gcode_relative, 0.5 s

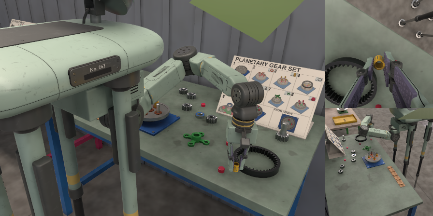R 391 -341 54, 0 0 -100, -50 87 0, 20. Base. Camera -328 -575 600, 72 54 -44, 60 -80 1

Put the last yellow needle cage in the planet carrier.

G91 G1 X32.3 Y101.9 Z35.6 A0.0 B0.0 C0.0 S10.9
